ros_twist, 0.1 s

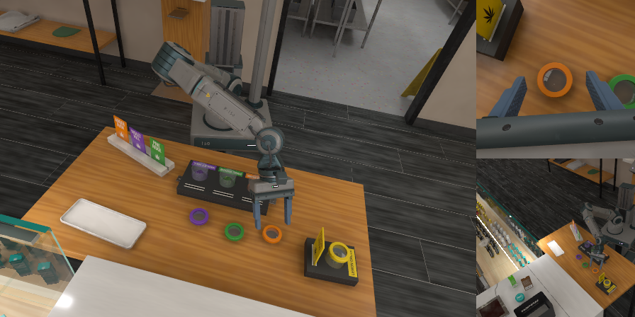R 660 122 54, 55 10 -83, 19 -98 1, 76. Camera 1151 -70 748, -72 11 -68, 5 99 10

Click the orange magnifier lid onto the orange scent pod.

twist: {linear: {x: 0.024, y: 0.007, z: -0.082}, angular: {x: 0.00, y: 0.00, z: 0.00}}
gripper: {position: 0.076}
